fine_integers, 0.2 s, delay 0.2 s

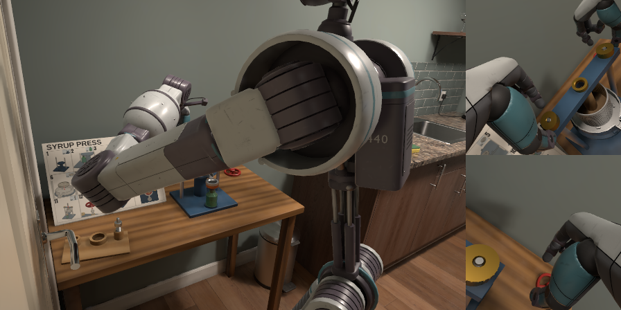R 621 -440 205, 1 -1 -100, 96 -29 1, 31, tips 21 22 153, 22 94 154, 8 54 93. L 654 -173 286, 2 -2 -100, -68 73 -2, 27, tips 21 -25 153, 22 -91 155, 9 -55 93. Base. Camera -184 685 705, 52 -77 -37, -80 -59 8
62107,-44011,20476,25136,18683,15,3133,2056,2224,15264,2181,9351,15440,842,5444,9273,65442,-17315,28588,-11534,29098,-332,2687,2087,-2535,15324,2199,-9065,15468,884,-5458,9320,0,0,0

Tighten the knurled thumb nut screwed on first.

62107,-44008,20485,25132,18681,20,3151,2076,2247,15252,2169,9318,15440,837,5454,9294,65250,-17338,28589,-15538,27012,-442,2630,2093,-2500,15344,2186,-9083,15497,882,-5402,9281,2,8,3
